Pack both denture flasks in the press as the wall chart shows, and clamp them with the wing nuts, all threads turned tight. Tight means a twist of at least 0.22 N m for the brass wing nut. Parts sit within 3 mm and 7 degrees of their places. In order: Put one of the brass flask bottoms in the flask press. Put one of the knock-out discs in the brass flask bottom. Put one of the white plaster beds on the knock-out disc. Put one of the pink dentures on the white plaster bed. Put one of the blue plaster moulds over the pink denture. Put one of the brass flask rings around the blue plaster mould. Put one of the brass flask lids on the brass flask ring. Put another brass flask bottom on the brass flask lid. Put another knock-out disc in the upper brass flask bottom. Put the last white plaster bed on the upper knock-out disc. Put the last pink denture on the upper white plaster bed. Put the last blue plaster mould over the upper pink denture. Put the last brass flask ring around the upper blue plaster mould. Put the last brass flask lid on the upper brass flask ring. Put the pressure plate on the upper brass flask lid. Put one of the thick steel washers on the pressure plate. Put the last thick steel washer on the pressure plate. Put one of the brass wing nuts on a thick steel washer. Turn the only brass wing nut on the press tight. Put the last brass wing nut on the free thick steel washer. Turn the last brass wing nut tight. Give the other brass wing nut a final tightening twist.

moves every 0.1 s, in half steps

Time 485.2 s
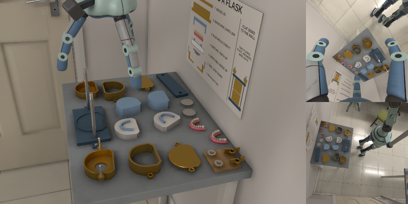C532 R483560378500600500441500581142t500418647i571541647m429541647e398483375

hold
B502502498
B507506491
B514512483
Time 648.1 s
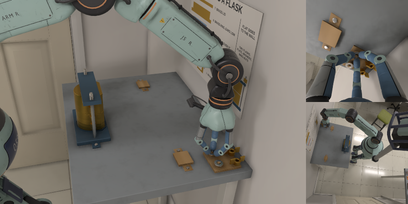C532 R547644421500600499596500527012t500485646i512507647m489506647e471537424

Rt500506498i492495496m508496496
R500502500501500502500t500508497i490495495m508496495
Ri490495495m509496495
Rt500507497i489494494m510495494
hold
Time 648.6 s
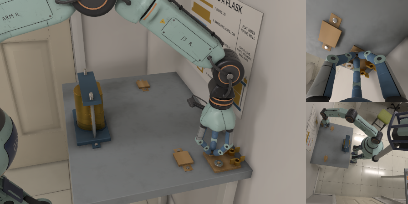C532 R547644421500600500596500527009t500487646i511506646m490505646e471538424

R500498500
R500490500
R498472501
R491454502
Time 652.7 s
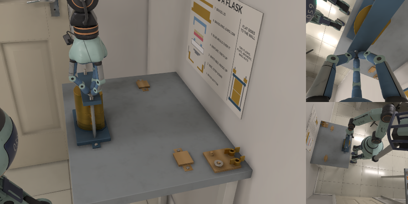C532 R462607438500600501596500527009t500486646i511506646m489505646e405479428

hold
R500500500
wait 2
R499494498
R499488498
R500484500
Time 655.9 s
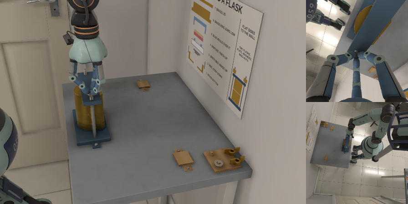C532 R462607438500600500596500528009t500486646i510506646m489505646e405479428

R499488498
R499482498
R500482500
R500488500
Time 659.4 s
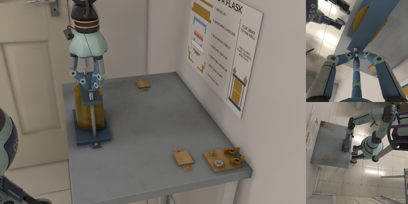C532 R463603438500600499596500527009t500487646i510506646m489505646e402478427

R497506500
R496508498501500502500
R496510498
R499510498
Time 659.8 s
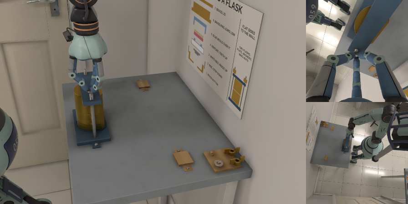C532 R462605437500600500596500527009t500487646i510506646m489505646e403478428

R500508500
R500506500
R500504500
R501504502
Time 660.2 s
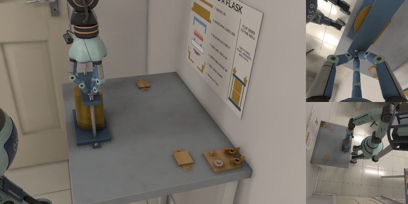C532 R462606437500600500596500527009t500487646i510506646m489505646e405479428

R501504502
R500504500
hold
R499504498
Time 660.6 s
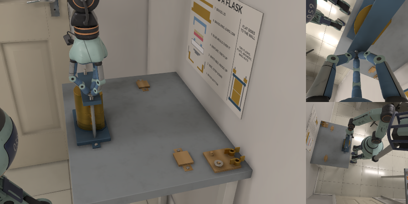C532 R462607438500600500596500527009t500487646i510506646m489505646e405479428

hold
R500504500
R501506502
R500508500
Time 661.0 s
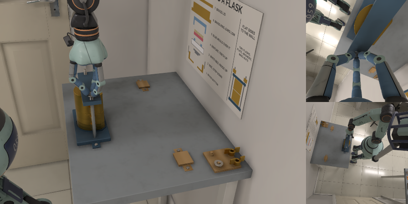C532 R462608438500600500596500527009t500487646i510506646m489505646e406479428

R500508500
R500508500
R500510500
R501510502
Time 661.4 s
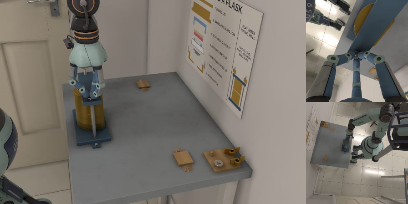C532 R462610437500600500596500527009t500487646i510506646m489505646e408480428

R501510502
R500508500
hold
hold
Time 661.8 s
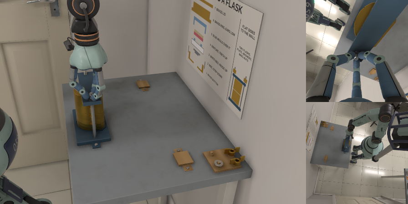C532 R462611438500600500596500527009t500487646i510506646m489505646e409480429

Ri491495495
R500502500t500500498i497498497m503500497
R500500500t500491500i507504500m493505500
R500496500t500487501i513507501m488508501
R499474498t500488502i513508502m487508502
R507456497m492505501
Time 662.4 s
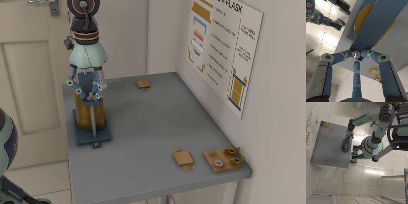C532 R462609437500600500596500527032t500475647i520511647m479511647e407479428

R541460487
R579476477t500499500
R606498469
R613516466
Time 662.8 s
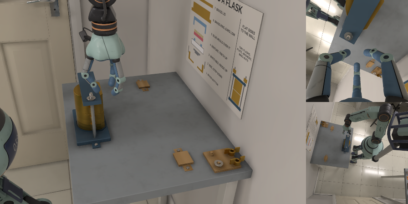C532 R477603433499600500596501527039t500473647i524514647m476513647e413481428

R613524466
R615528467
R613532466
R613534466
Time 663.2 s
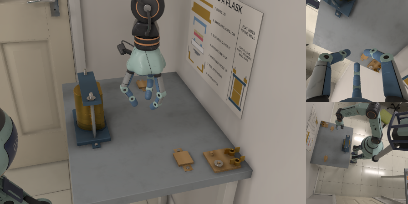C532 R502609425499600500596501527039t500473647i524514647m476513647e435492426

R613534466
R615536467
R610540468
R609546469
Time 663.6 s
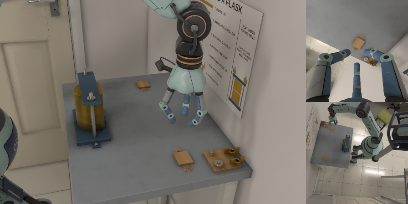C532 R526617418499600500596501527039t500473647i524514647m476513647e453508423

R606554469
R597564471
R575570478
R550568486
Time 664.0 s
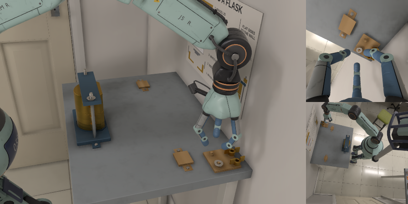C532 R546630412498600500596501527039t500473647i524514647m476513647e468531419

R523550494
R509534498
R503516500
R501506502
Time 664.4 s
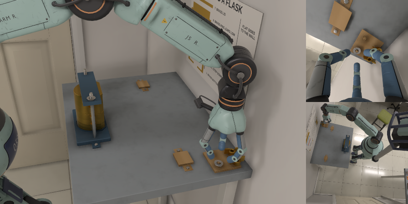C532 R549638411499600500596501527039t500473647i524514647m476513647e471538418

hold
hold
hold
R498510501t500506500i495497500m505498500
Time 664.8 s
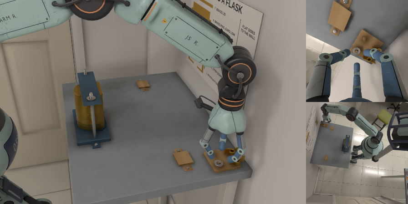C532 R550638411500600500596500527039t500473647i524514647m476513647e471538418

R500520503
R500526503t500506500i495497500m505497500
R500526500499500498500t500506500i495497500m505497500
R500518500t500506500i495497500m505497500
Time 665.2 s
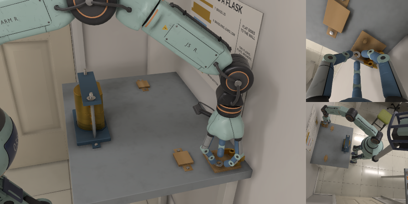C532 R549644411500600500596500527024t500481647i517510647m482510647e472541419

R500510500t500506500i495497500m505497500
Rt500506500i495497500m505497500
Rt500506500i495497500m505497500
Rt500506499i499499499m501500499
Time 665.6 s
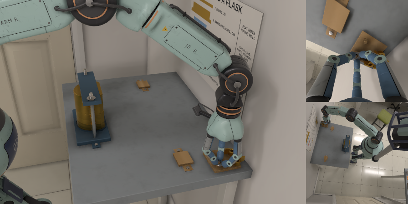C532 R549644411500600499596500527012t500488647i513507648m487508647e473541419

Rt500506500m500500499
Rt500502499i496497498m504498498
Rt500505497i492495497m508495497
Rt500508495i488493494m512493494
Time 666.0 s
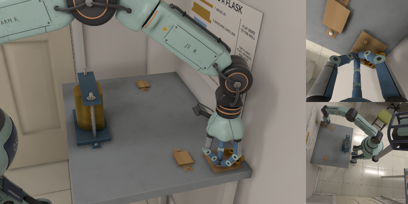C532 R549644411500600499596500527009t500489647i511506647m488507647e472541419

Ri488493494m512493494
Rt500509495
hold
Ri488494493
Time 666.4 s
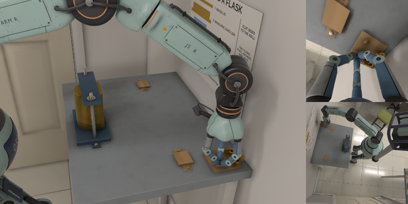C532 R549644411500600499596500527009t500489647i511505647m488506647e472541419

R500500500
R498492501
R498472501
R493452503
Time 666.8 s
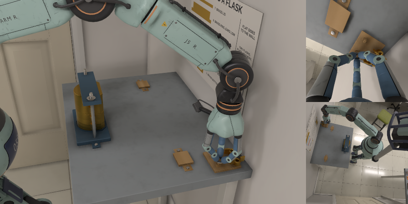C532 R549640411500600499596500527009t500489647i511506647m488506647e472539419

R473436517
R451428532
R431432545
R416442555
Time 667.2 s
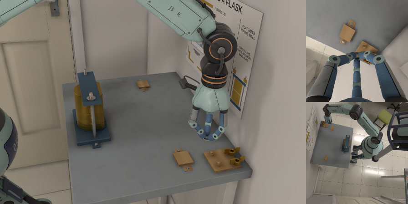C532 R537626419501600499596499527009t500489646i511506647m488506647e464521422

R407454559
R406464562
R406468562
R404470562
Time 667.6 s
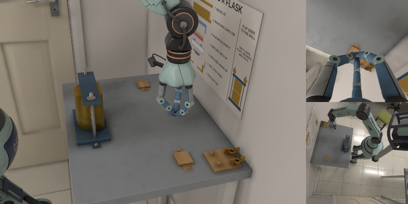C532 R517617432501600499596499527008t500489646i511506647m488506647e449503429

R404472562
R402474563
R402474563
R402472563
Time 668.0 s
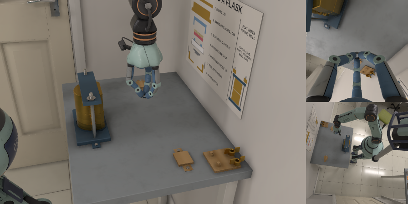C532 R495612446501600499596499527008t500489646i511506647m488506647e433491433

R405472563
R405474563
R405476563
R402474563
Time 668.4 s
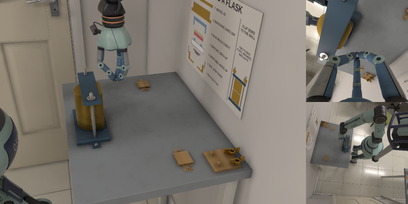C532 R474606460501600499596499527008t500489646i511506647m488507647e418483435

R404476562
R408480561
R419486555503500503500
R434492545
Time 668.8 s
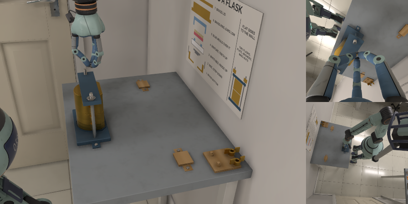C532 R455602472501600499596499527008t500489646i511506647m488507647e406479434

R457504529
R481514515
hold
hold
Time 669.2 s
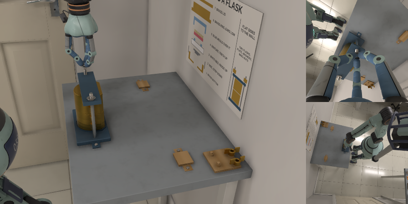C532 R451604475500600500596500527008t500489646i511506647m488507647e405479434

hold
R500500500
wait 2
R500502500
R497504500
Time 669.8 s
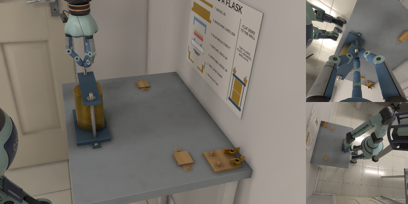C532 R451604475500600500596500527008t500489646i511506647m488507647e405479434

R497508500
R500508500
R500508500
R500506500
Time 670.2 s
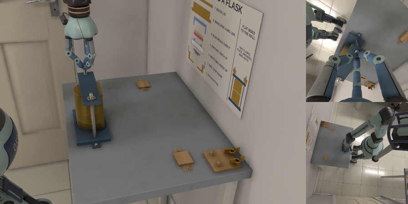C532 R451606475500600500596500527008t500489646i511506647m488507647e406480435

R500506500
hold
R501504502
R498504501
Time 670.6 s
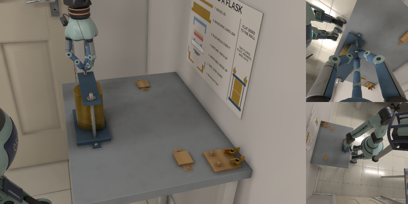C532 R451607475500600500596500527008t500489646i511506647m488507647e407480436

hold
R499502498
R500504497
R502506499
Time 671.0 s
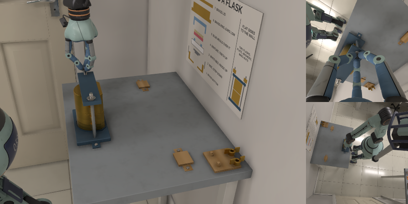C532 R451607475500600500596500527008t500489646i511506647m488507647e407480436

R501506502
R500506500
R500506500
R500508500
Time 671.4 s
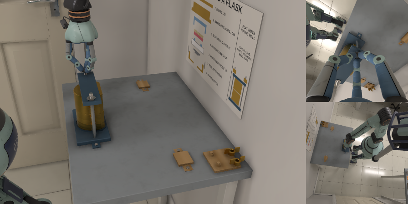C532 R451609475500600500596500527009t500489646i511506647m488506647e408480437

R500510500
R500512500
R501512502
hold
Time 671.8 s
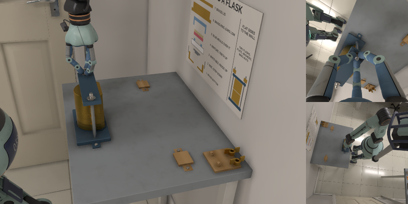C532 R451611475500600500596500527009t500489647i511506647m488506647e409481438

hold
R500504500
Rt500505497i492496495m508496495
Rt500497499i500501498m500500498
R500498500t500491500i507505500m494504500
R500478500t500489501i508505501m493505501
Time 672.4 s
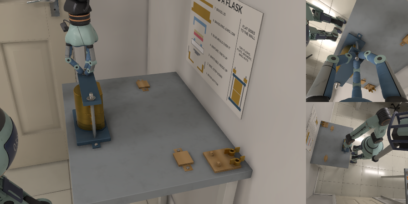C532 R451611475500600500596500527012t500486646i512507645m487507646e409481438

R503454497t500492501m494504501
R517430489t500497500i503502500
R537418478
R564438462500498500500
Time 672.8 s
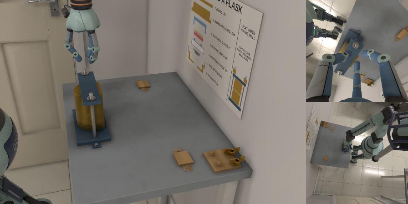C532 R454597473500600500596500527027t500478646i518511646m481511647e402478431

R590464446
R602492439
R605508439
R602520439499498498500
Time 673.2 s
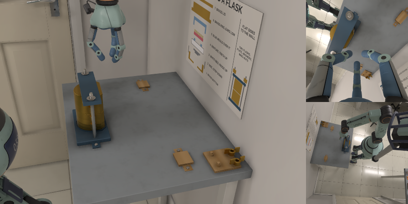C532 R475593460499600501596500528027t500478646i518511646m481511647e409480432

R602526439
R602530439499498498500
R602532439
R604534437
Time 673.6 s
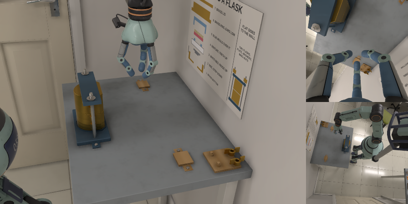C532 R497599447499600501596500530027t500478646i518511646m481511647e426487433

R602532439
R602532439499498498500
R601534440
R601534440
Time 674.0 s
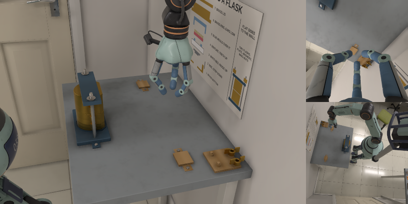C532 R519605434499600501595501530027t500478646i518511646m481511647e444499429

R602536439499498498500
R599540441
R599546441
R594554445
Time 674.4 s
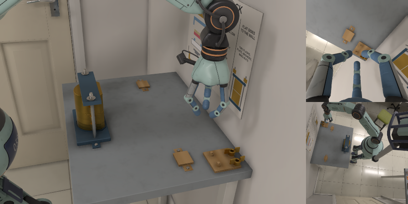C532 R540613420499600501595501531027t500478646i518511646m481511647e461517423

R587564448
R566570460
R544572475497498497500
R522554490
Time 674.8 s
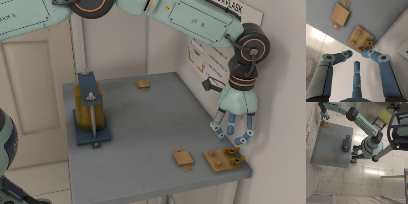C532 R555627412499600500595501532027t500478646i518511646m481511647e472539419

R507536497500500497500
R502518499
hold
hold
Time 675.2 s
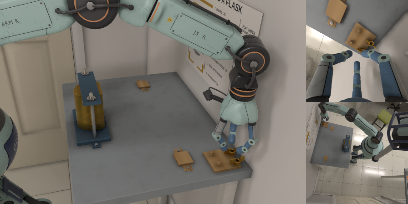C532 R556632411500600500595500532027t500478646i518511646m481511647e473542418

hold
hold
R506522501498498501500t500505500i496498500m505497500
R510544500
R507556499t500505500i496498500
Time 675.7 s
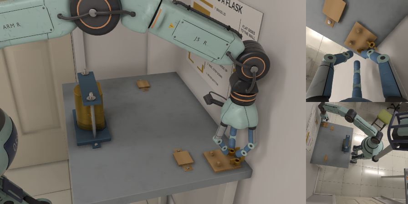C532 R556635411500600500594500533023t500481646i517510646m483510647e474547418

R502554499t500505500i496498500m505497500
R500538500t500504500i496498500m505497500
R500522500t500505500i496497500m505497500
R500510500t500505500i496497500m505497499
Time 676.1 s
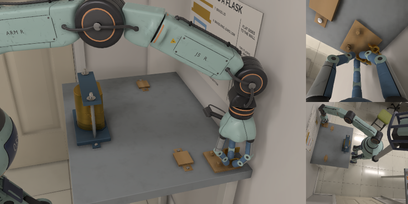C532 R557645411500600500594500533010t500487646i512507647m490506647e475553418

R500504500t500505500i496497500m505497500
Rt500505500i496498500m505497500
Rt500505500i499500500m500500499
Rt500502498i496498497m504498497
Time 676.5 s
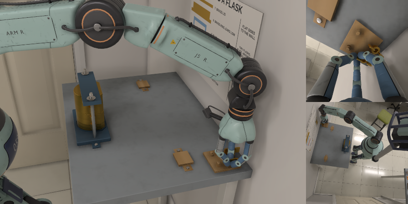C532 R557645411500600500594500533003t500492647i510505647m492504648e475553418

Rt500505496i492495495m509495494
Rt500505496i490494494m511494494
Ri491495495
Rm509496495
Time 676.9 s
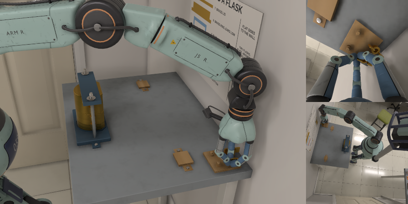C532 R557645411500600500594500533000t500493646i509504646m493503646e476553418

Ri490497495
hold
R500496500
R500492500
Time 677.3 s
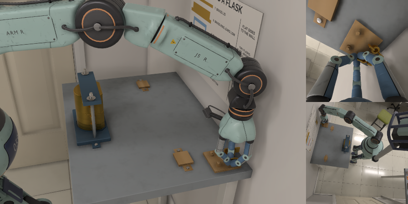C532 R557645411500600500594500533000t500493645i509504646m493503646e475553418

R494476502500498500500
R483462504500494500500
R455454508501488502500
R426452516501482502500
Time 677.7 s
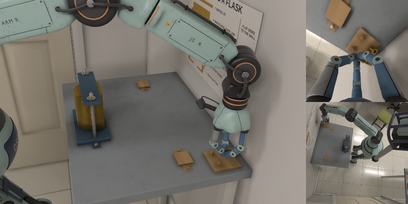C532 R550637412500600500592500539000t500493645i509504646m493503646e473541419

R407450521502476499500
R399452522502474499500
R397454521501474502500
R397456521501474502500
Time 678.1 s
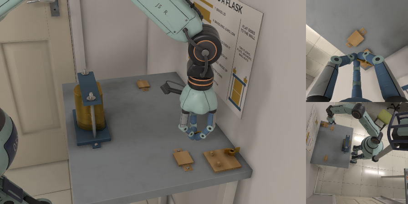C532 R529627417501600501583499556000t500493645i509504646m493503646e460515422

R397456521501474502500m510497495
R399458522501474502500
R398458523501472502500
R399458522501474502500
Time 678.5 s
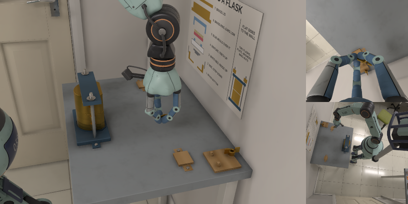C532 R507617422502600502570497571000t500493645i509504646m493503646e443498424

R399458522501474502500
R399456522501474502500
R399458522501474502500
R398458520501474502500
